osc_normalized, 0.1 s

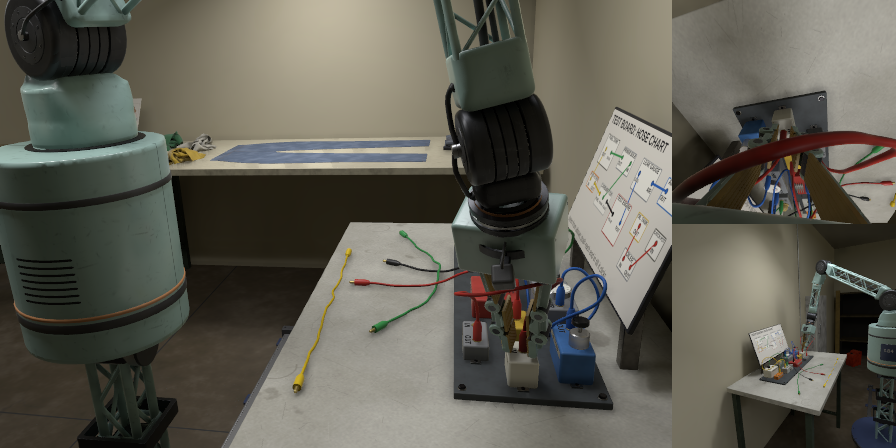R -117 -724 78, 39 -15 -91, 36 93 0, 23. Base. Camera -886 -612 501, 93 18 -31, 17 -98 -5

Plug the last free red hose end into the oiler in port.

[-0.029, 0.011, 0.076, 0.000, 0.000, 0.000, 0.74, 0.000, 0.000, 0.000]
